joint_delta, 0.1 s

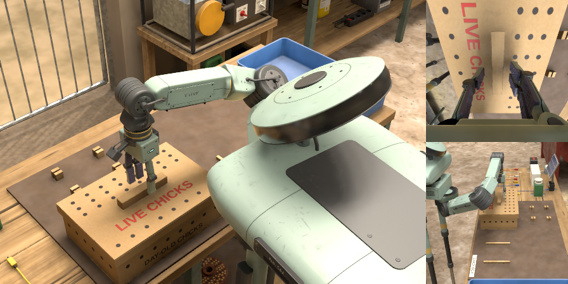R joints 40 115 -58 120 -52 102 -8, 508 166 1018, 0 0 -100, 99 17 0, 51. Torso joints 583. Base. Camera -426 602 1963, 64 -44 -63, -56 -83 1

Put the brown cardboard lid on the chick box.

R499526539465538532501540
